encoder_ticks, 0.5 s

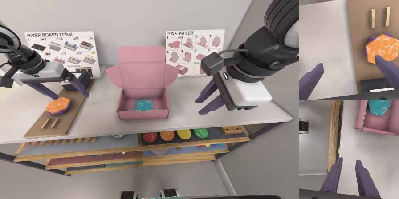R joints 121 54 -91 133 -77 92 -12, 364 -191 162, 28 0 -96, 96 0 28, 32. L joints 122 64 -115 105 -85 80 -137, 493 339 109, 24 1 -97, -5 100 -1, 125. Torso joints 310. Base. Camera 150 -3 420, 70 -3 -72, -4 -100 0
3422,2666,1007,3556,1176,3092,1917,32,3441,2772,742,3247,1085,2959,485,125,310,0,0,2048

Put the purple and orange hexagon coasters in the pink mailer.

3422,2667,1007,3556,1176,3092,1916,32,3446,2883,729,3169,1057,2979,332,125,310,0,0,2048
